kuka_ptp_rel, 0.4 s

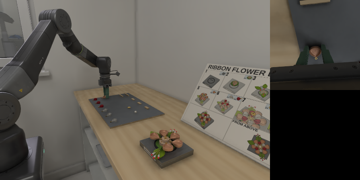R joints -44 54 62 0 64 45, 550 389 27, 0 0 -100, -1 -100 0, 32. Torso joints 384. Base. Camera 247 -601 346, 45 85 -27, 88 -47 -1

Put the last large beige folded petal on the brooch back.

PTP_REL {A1 0.01, A2 -1.12, A3 -0.46, A4 0.00, A5 1.58, A6 -0.01}
GRIP(29.2)
